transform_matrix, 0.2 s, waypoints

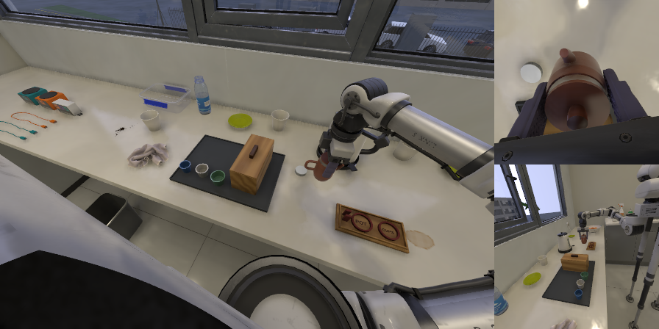R 664 -22 190, 1 1 -100, -97 -23 -1, 57. Base. Camera 240 35 600, 59 30 -75, 45 -89 0
matrix: 0.231 -0.973 0.010 0.664 -0.973 -0.231 0.005 -0.022 -0.003 -0.011 -1.000 0.190; gripper: 0.057
base: 0.000 0.000 0.000

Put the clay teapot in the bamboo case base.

matrix: 0.188 -0.982 0.002 0.660 -0.982 -0.188 0.001 -0.080 -0.001 -0.003 -1.000 0.170; gripper: 0.048
